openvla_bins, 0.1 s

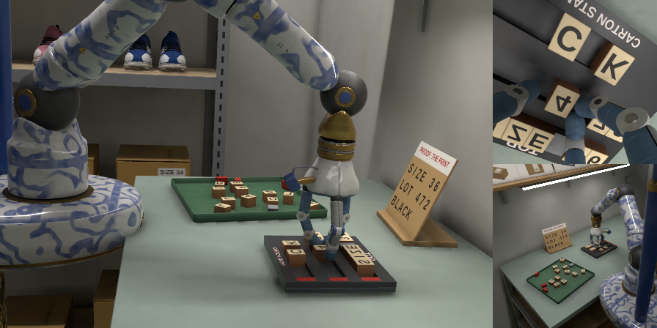R 129 131 1019, -10 96 26, -13 -27 95, 24, tips 0 -43 147, 7 4 147, -8 4 147. Base. Camera 372, 5 -98 -21

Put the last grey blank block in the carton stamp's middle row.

128 122 127 128 123 127 43 128 128 128 128 128 128 128 128 128 128 128 128
